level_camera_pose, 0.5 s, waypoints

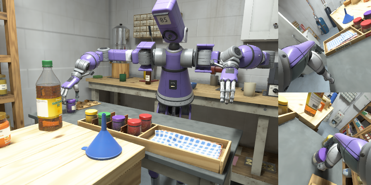R -382 263 1099, 0 100 0, -54 0 -84, 69, tips 15 5 124, 21 89 125, 4 89 125, -13 89 122. L 365 171 823, -3 100 -8, 39 9 92, 96, tips 15 12 123, 21 -106 124, 4 -106 125, -12 -107 121. Base. Camera 333, 0 18 98, 100 -3 0
R405566525500600500446500416069t500500500i500500500m500500500r500500500 L591543456497600492539509592096t500500500i500500500m500500500r500500500 B500500500

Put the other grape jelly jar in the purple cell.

R405566525500600500445500416057t500506500i500495500m500495500r500496500
